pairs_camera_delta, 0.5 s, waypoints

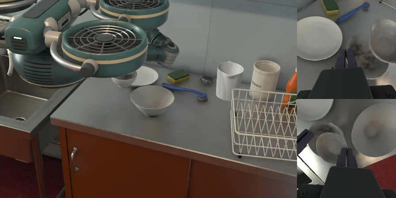R -72 -135 1765, -4 83 55, 60 46 -66, 3. L -129 -143 1885, 72 58 39, 28 26 -92, 5. Camera 1031, 3 -84 -54

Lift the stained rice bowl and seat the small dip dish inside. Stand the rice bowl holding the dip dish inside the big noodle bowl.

R: position x=-12 y=+22 z=+30 rotation rx=-2.6 ry=+0.7 rz=-1.3 grip=-3 | L: position x=+0 y=-1 z=+0 rotation rx=-0.2 ry=+0.1 rz=-0.1 grip=-5
